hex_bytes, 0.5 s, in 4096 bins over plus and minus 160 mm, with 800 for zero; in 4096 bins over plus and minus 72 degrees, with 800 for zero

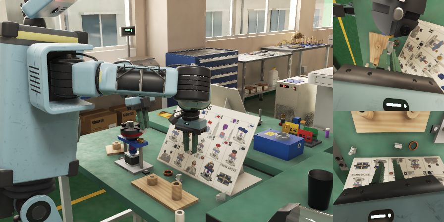R 82 502 1203, 0 100 1, -79 0 62, 25. L -94 440 1293, 14 98 -16, 78 -1 63, 10. Base. Camera 643, 0 28 96, 100 2 0

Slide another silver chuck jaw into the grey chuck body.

800800800800800800C6381E7EE82F7FE7FE7FBFFF800800800
